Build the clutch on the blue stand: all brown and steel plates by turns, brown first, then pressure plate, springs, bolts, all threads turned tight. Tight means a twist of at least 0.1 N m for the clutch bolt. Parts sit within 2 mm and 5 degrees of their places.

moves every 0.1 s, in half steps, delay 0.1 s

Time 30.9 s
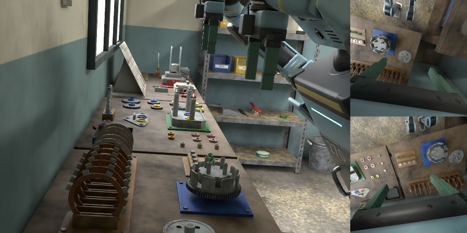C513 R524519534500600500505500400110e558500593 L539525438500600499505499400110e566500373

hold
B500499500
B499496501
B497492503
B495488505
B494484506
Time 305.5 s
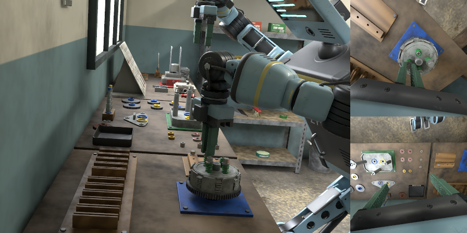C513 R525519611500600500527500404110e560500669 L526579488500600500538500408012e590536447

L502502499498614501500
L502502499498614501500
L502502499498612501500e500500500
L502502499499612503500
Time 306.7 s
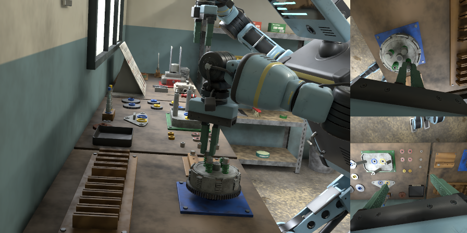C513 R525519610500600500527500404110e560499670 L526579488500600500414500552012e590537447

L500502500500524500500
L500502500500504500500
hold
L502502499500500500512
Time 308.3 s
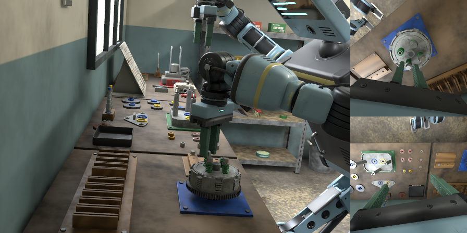C513 R525519610500600500527500404110e560499670 L526579488500600500440500420024e590537447

L502498499502388499500
L500502500501388497500e500496500
L500500500501388497500
L500500500501388497500
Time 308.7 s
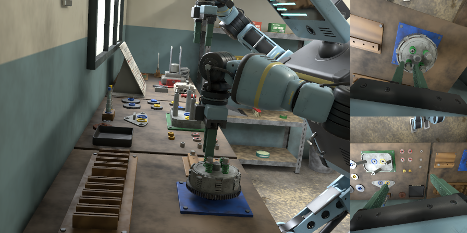C513 R525519610500600500527500404110e560499670 L526579488500600500519500402024e591537447

L500500500502388499500
L500500500502388499500e498496501
L500500500501390497500
L500500500501390497500
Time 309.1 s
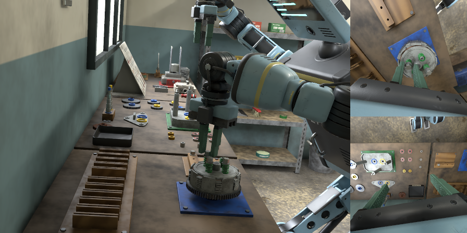C513 R525519610500600500527500404110e560499670 L526579488500600500585500447024e591537447

L501500502502388499500e498498501
L500500500502394499476
L500500500500430500500
L500500500500470500500
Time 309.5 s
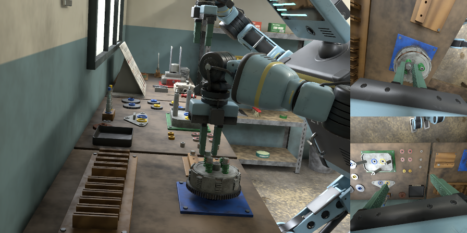C513 R525519610500600500527500404110e560499670 L526579488500600501598500521014e591536447

L500500500500490500500
L500500500500502500500
L500500500500544500500
L500500500498588501500e502494499
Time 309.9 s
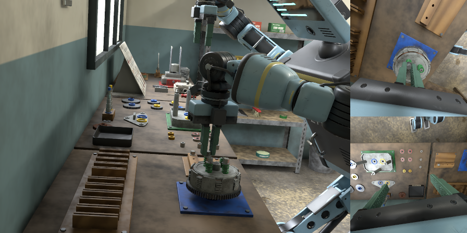C513 R525519610500600500527500404110e560499670 L526579488500600500596500528012e591537447

L500500500498608501500
L500500500498612501500
L500500500499614503500
L502500499499614503500e500498500
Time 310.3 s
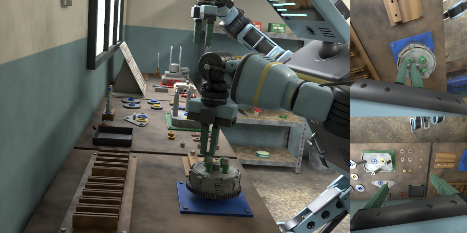C513 R525519610500600500527500404110e560499670 L526579488501600501585500448012e590537447

L502500499499614503500
L502500499499614503500
L502500499499614503500e503500497
L502500499499614503500
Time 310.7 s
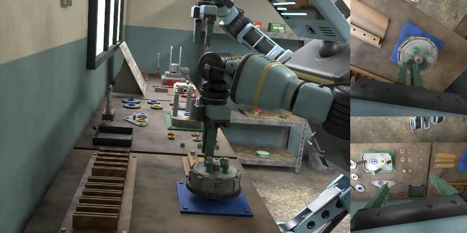C513 R525519611500600500527500404110e560499670 L526579488500600500518500402012e590537447

L502500499499614503500
L502500499499614503500e500498500
L502500499499612503500
L502500499498612501500
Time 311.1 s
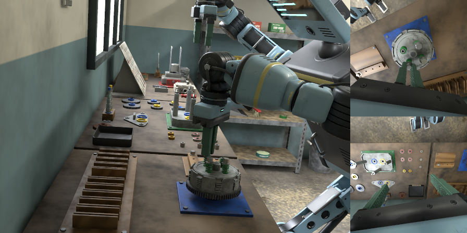C513 R525519610500600500527500404110e560499670 L526579488500600501439501421012e590537447

L502500499496614502500e500500500
L502500499497614503500
L501500497499614503500
L501500497498614501500e500498500
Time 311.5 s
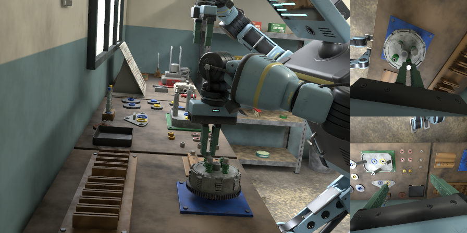C513 R525519610500600500527500404110e560499670 L526579488500600500400500492012e590537447

L501500497499614503500
L501500497499606503500
L501500497499566503500
L499500498499524503500
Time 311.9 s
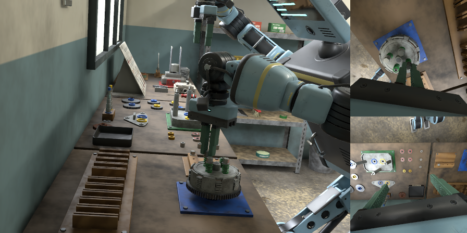C513 R525519611500600500527500404110e560499670 L526579488501600501423500564012e590538447

hold
hold
L499500498498498501512
L499500498500488500500
L500500500500450500500e502492499
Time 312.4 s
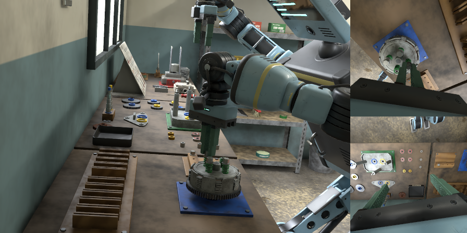C513 R525519610500600500527500404110e560499670 L526579488500600501426500568012e590538447

L500500500500412500500
L500500500500394500500
L500502500502390499500e503500497
L500500500502388499500
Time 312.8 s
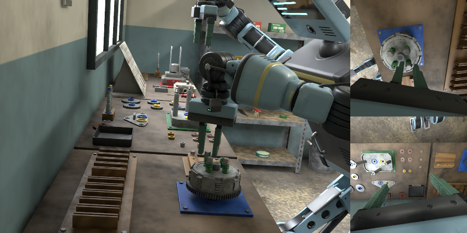C513 R525519610500600500527500404110e560499670 L526579488500600500402500520024e590537447

L500498500501388497500
L501498502501388497500
L501502502502388499500e500496500
L500502500502388499500
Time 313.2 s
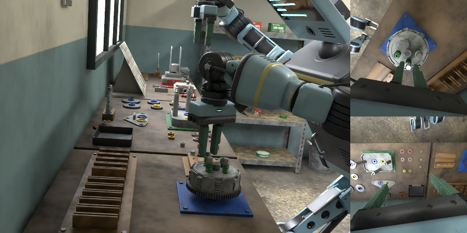C513 R525519610500600500527500404110e560499670 L526579488500600500413500450024e590537447

L499500498502388499500
L500500500501388497500e502498499
L500500500501390497500
L500500500502390499500
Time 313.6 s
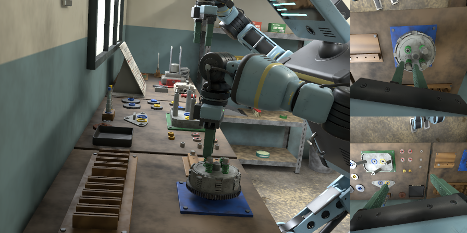C513 R525519610500600500527500404110e560499670 L526579488500600500488500401024e591537447

L500500500502388499500
L500500500502388499500e500496500
L500500500501388497500
L500500500501388497500
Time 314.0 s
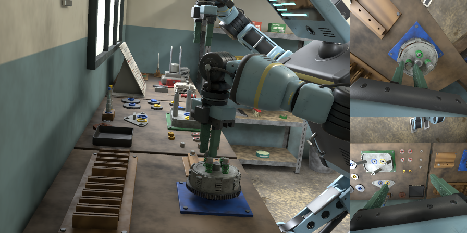C513 R525519610500600500527500404110e560499670 L526579488500600500565500424024e591537447

L500500500502388499500e500498500
L500500500502388499500
L500500500502396499476
L500502500502432499500
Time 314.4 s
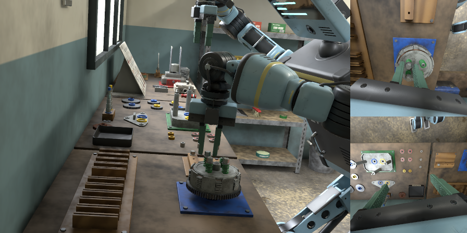C513 R525519610500600500527500404110e560499670 L526579488500600500599500486024e591536447

L500500500500470500500
L500498500500488500500
L500498500500502500500e498492501
L500498500498544501500e500492500
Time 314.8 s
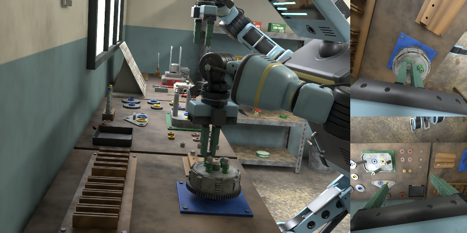C513 R525519610500600500527500404110e560499670 L526579488500600501596500528012e591537447

L500500500498588501500
L500498500498608501500
L500498500499612503500e500498500
L500498500499614503500
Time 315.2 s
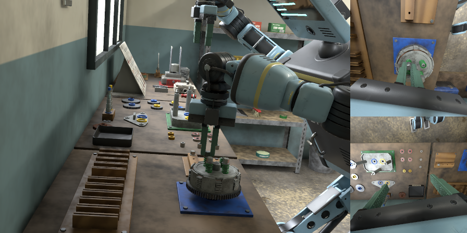C513 R525519610500600500527500404110e560499670 L526579488501600501597500477012e590537447

L502498499499614503500
L502500499499614503500e500498500
L502500499499614503500
L502500499499614503500
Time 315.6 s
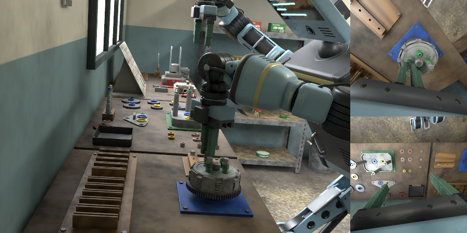C513 R525519610500600500527500404110e560499670 L526580488501600500548500412012e590537447

L502498499499614503500
L502498499499614503500e503496497
L502500499499612503500
L502500499499612503500
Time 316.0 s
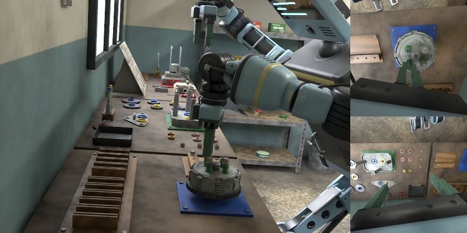C513 R525519610500600500527500404110e560499670 L526580488500600500466500406012e590537447

L502500499499614503500e500498500
L502500499498614501500
L502498499498614501500
L501500497499614503500
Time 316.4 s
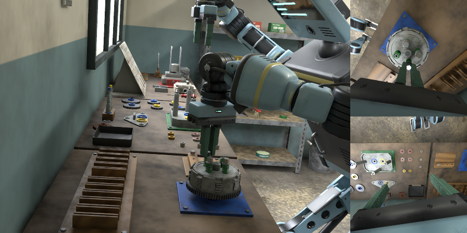C513 R525519610500600500527500404110e560499670 L526580488500600501408501461012e590537447

L501500497497614503500e503496497
L501500497497614503500
L501500497499606503500
L501500497499566503500
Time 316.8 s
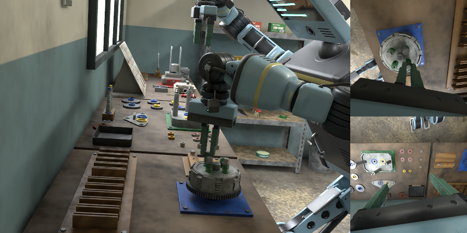C513 R525519611500600500527500404110e560500670 L526580488500600500410500543012e590537447

L499498498499524503500
hold
hold
L499498498500498500512
